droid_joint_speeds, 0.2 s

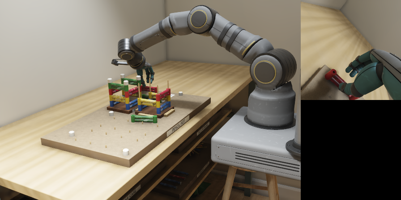R joints 12 54 18 63 -65 78 114, 594 -160 863, 1 -20 -98, -3 -98 20, 24, tips 12 21 104, 18 57 105, 3 58 106. Torso joints 476. Base. Camera -145 1000 1230, 50 -81 -31, -86 -52 -5

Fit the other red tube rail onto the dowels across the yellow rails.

[-0.03, 0.13, -0.05, -0.04, -0.01, -0.07, 0.06, 0.70, 0.000, 0.000, 0.000, 0.000, 0.000, 0.000, 0.000, 0.000, 0.000, 0.000, 0.000, 0.000, 0.00]
